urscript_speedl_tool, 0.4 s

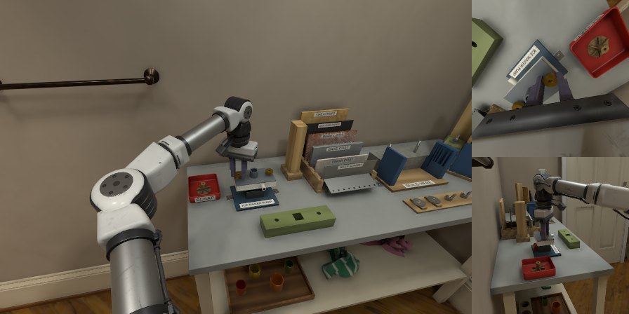R 8 438 582, 1 100 0, -94 1 34, 25. Camera 1342, 0 54 84, 100 0 0

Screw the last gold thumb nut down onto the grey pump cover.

speedl(in_tool([0.000, 0.001, 0.000, 0.00, 0.00, -0.18]), a=5)
rq_move(162)
